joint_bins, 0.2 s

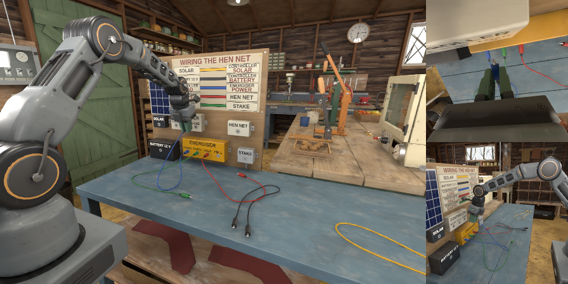R joints -2 33 81 -1 47 4, 646 19 188, 33 -1 -94, -1 -100 0, 12. Torso joints 485. Base. Camera -89 -457 375, 87 41 -28, 43 -90 -1

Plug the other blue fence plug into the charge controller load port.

131 136 113 129 135 125 0 128 128 128 128
